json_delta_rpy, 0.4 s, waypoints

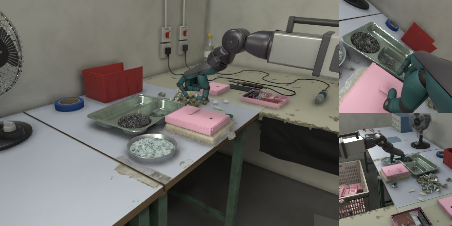R 584 -442 823, 8 -1 -100, 73 -68 7, 15, tips 17 23 105, 17 72 105, 7 34 80, -8 30 74, -18 31 66. Camera 747 348 1097, -11 -92 -37, -99 11 1

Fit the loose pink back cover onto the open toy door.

{"arm": {"position": {"x": 0.2, "y": 0.2, "z": 56.4}, "rotation": {"roll": -9.1, "pitch": -11.3, "yaw": 0.9}, "grip": 0.29, "thumb": {"thumb_x": -1.0, "thumb_y": -8.0, "thumb_z": 2.0}, "index": {"index_x": -1.6, "index_y": 7.6, "index_z": 0.1}, "middle": {"middle_x": -0.8, "middle_y": 2.8, "middle_z": 6.0}, "ring": {"ring_x": -0.4, "ring_y": 1.1, "ring_z": 4.3}, "little": {"little_x": 0.1, "little_y": 0.8, "little_z": 3.5}}}
